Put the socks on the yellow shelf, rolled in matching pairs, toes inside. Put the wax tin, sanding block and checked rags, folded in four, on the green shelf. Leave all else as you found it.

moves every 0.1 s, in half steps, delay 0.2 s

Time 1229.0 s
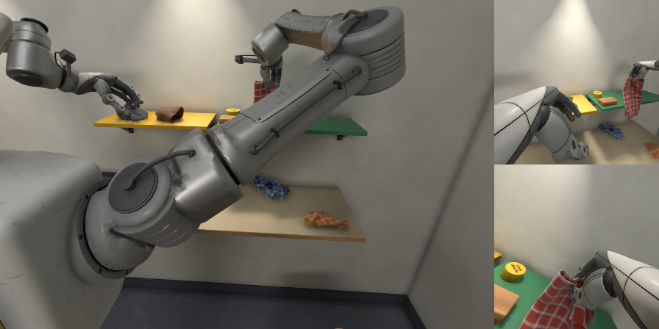C525 R520533482509590543519456588000t519551632i527560636m506557634r489553632e546501356 L417540435565574514493524403050t513482634i525417636m506416635r489416632e298497387

R506518538500502500500t503527485
R506520538t503527485e477502540
R507518536500502500500t503527485
R507516536500502500500t503527485
R506514538t503527485
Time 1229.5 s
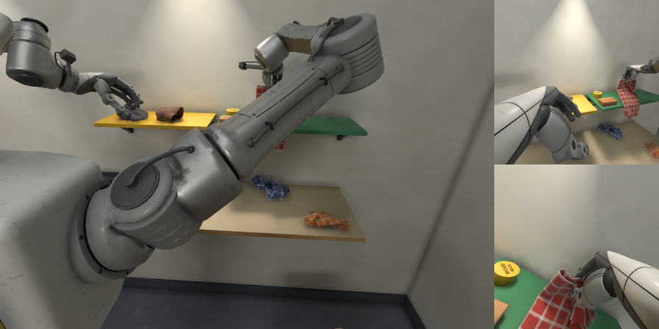C525 R522538493509590542520457588000t519551632i527560636m506557634r489553632e542502365 L417540435565574514493524403050t513482634i525417636m506416635r489416632e298498387

R508512540t503527485
R508514540502502498500t503527485
R508514540t503527485
R506510538t503527485
R506506532500502500500t503527485
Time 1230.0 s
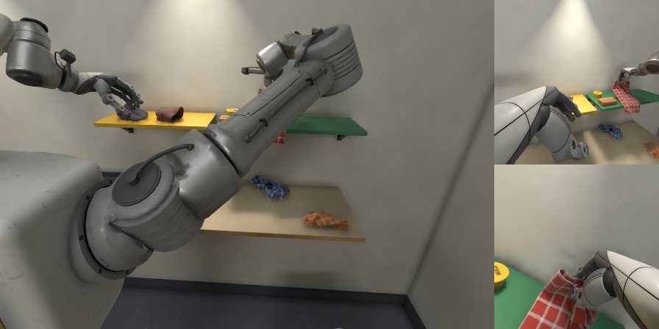C525 R525543505510590541521457588000t519551632i527561636m506557634r489553632e536506377 L417540435565574514493524403050t513482634i525417636m506416635r489416632e298498387

R505506524t503527485
R503502515t503527485
Rt503527485
Rt503527485
Rt503527485
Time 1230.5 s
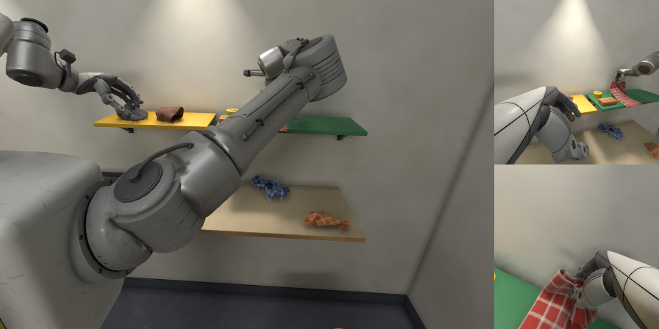C525 R527545512510591541522458588000t519551632i527560636m506557634r489553632e533509383 L417540435565574514493524403050t513482634i525417636m506416635r489416632e298498387

Rt503527485
Rt503527485
Rt503527485
Rt503527485
R500498502t503527485
R499498512t503527485
R502498519t503527485
